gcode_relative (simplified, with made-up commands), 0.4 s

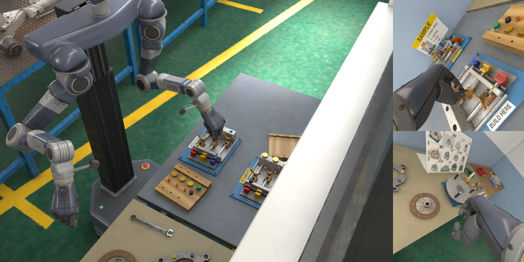R 355 -522 222, 0 0 -100, 67 -75 0, 10, tips 18 29 106, 18 65 108, 6 43 74, -10 40 66, -21 39 59. L 427 165 81, 2 11 -99, -98 21 1, 0, tips 15 -35 124, 16 -56 125, 7 -45 63, -10 -43 56, -22 -42 51. Base. Camera 1122 -849 1358, -43 55 -71, 80 60 -2

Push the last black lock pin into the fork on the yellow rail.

T1 G91 G1 X0.3 Y0.0 Z-0.2 A0.0 B0.0 C0.0 S10.4
T2 G91 G1 X0.2 Y0.0 Z-2.4 A0.0 B0.0 C0.0 S0.0
